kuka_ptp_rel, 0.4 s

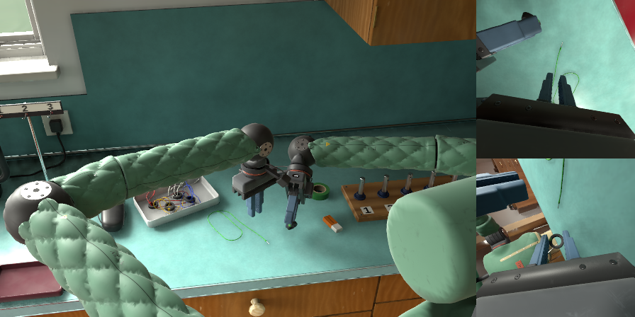R joints 85 34 -94 93 -35 84 -4, 679 -7 48, -73 47 -51, 42 -28 -86, 28. L joints 100 37 -99 110 96 -84 96, 717 76 78, 0 0 -100, -40 92 0, 13. Torso joints 628. Camera -200 372 889, 80 -22 -56, -28 -96 -2

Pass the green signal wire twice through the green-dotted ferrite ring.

R: GRIP(0.2)
L: PTP_REL {A1 -1.41, A2 0.16, A3 -0.59, A4 -1.10, A5 -1.12, A6 0.89, A7 0.92}
